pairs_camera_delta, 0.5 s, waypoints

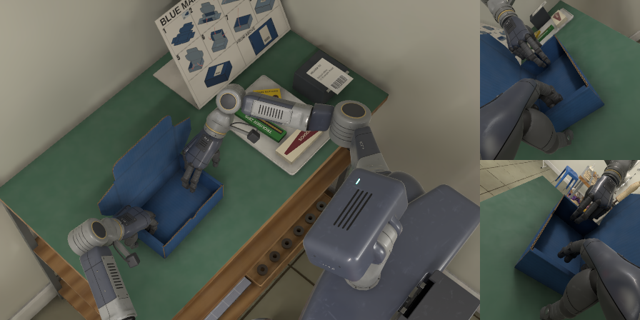R -99 40 1800, -8 56 82, -64 60 -47, 86, tips 15 -4 124, 24 98 126, 6 97 125, -10 40 70, -22 39 59. L -247 194 1704, 2 46 89, -63 70 -35, 36, tips 15 -21 124, 23 -72 125, 6 -72 125, -10 -40 69, -21 -39 60. Base. Camera 1604, 2 -52 -85

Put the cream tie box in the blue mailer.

R: position x=+64 y=-23 z=-65 rotation rx=-0.5 ry=+14.5 rz=+19.5 grip=+1 thumb thumb_x=+0 thumb_y=+0 thumb_z=+0 index index_x=+0 index_y=+0 index_z=+0 middle middle_x=+0 middle_y=+0 middle_z=+0 ring ring_x=+0 ring_y=+1 ring_z=-1 little little_x=+0 little_y=+0 little_z=+0 | L: position x=-4 y=-33 z=-87 rotation rx=+16.5 ry=-7.3 rz=-19.9 grip=-1 thumb thumb_x=+0 thumb_y=+0 thumb_z=+0 index index_x=+1 index_y=+0 index_z=+0 middle middle_x=+0 middle_y=+1 middle_z=+0 ring ring_x=-1 ring_y=+1 ring_z=-1 little little_x=+0 little_y=+0 little_z=+0 | base forward=+0 left=+0 turn_left=+0.0
